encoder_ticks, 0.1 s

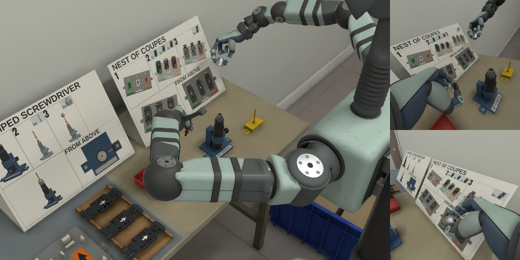R joints 109 40 52 69 13 -39 -37, 628 -172 194, -22 60 -77, 94 35 1, 21, tips 12 22 104, 20 55 105, 5 55 106, -8 37 47. L joints 106 55 67 110 27 -7 -43, 505 106 159, -19 -52 -83, -92 39 -4, 0, tips 15 -31 90, 17 -44 91, 5 -37 54, -8 -35 48. Torso joints 715. Base. Camera -213 866 1114, 50 -54 -68, -73 -68 1
3293,2508,2645,2833,2192,1600,1627,21,12,22,104,20,55,105,5,55,106,-8,37,47,3249,2676,2813,3294,2360,1966,1553,0,15,-31,90,17,-44,91,5,-37,54,-8,-35,48,715,0,0,2048

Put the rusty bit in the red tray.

3293,2508,2645,2833,2193,1600,1627,6,13,34,101,19,49,104,5,49,103,-8,37,47,3261,2685,2759,3231,2375,1912,1402,0,15,-35,88,17,-41,89,5,-37,54,-8,-35,48,715,0,0,2048
